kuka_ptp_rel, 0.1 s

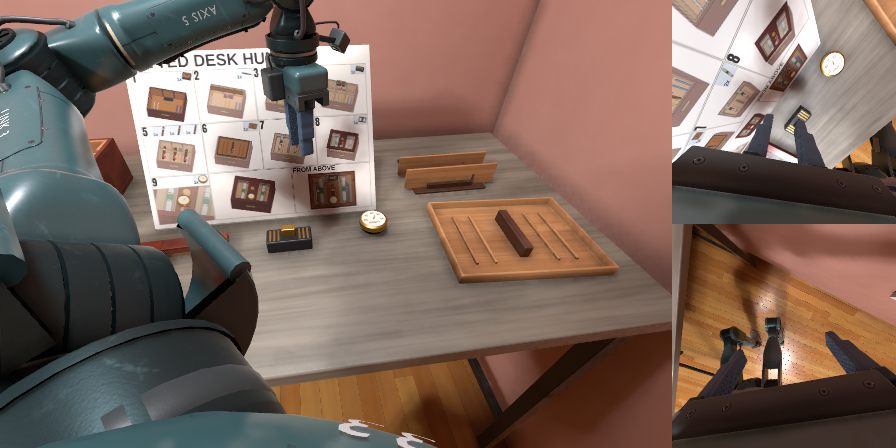R joints -5 121 35 124 -49 93 -133, 300 -280 233, 1 0 -100, 0 -100 0, 110. L joints 139 80 -121 105 -77 105 10, 376 427 162, 0 0 -100, -26 -97 0, 30. Torso joints 267. Base. Head 45 42. Camera 89 59 401, 52 53 -67, 71 -71 0

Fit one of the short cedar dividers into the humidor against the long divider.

R: PTP_REL {A1 0.01, A2 -0.10, A3 -0.06, A4 -0.01, A5 -0.07, A6 0.03, A7 -0.05}
L: PTP_REL {A1 -0.05, A2 -0.18, A3 -0.01, A4 -0.05, A5 0.07, A6 0.00, A7 0.09}
SET_base({forward 3.5, left -12.7, turn_left -3.23})
